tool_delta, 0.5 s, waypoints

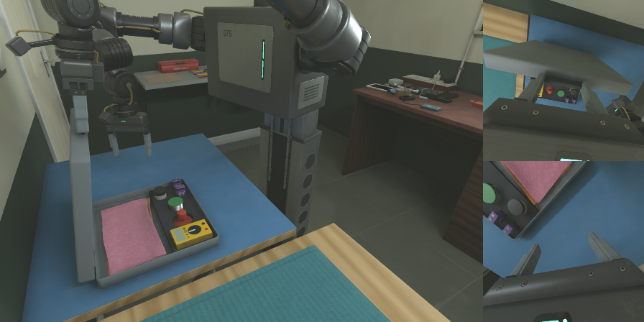R -342 408 788, 0 100 -9, -100 0 4, 92. L -323 207 542, -15 99 -8, -46 0 89, 70. Base. Camera 1329, 0 49 87, 100 0 0

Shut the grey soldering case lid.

R438564496500490500500 L377501531500462500490 B500500500
